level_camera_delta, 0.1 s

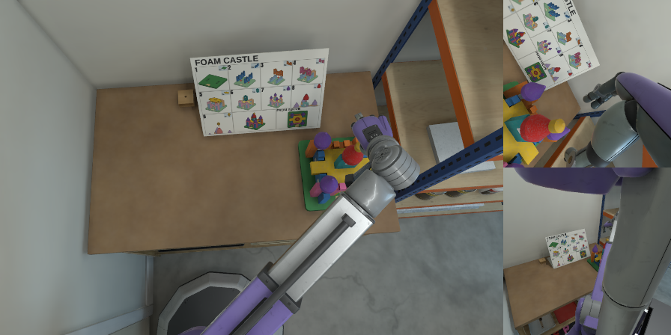R 279 823 308, 32 94 12, -33 -1 94, 70, tips 15 5 122, 24 90 123, 6 90 123, -9 31 79, -18 32 70. Base. Camera 2004, 0 96 28, 100 0 0

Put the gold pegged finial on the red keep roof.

R476481470500500500514t500493500i500507498m500507500r500500500l500500501 B500500500
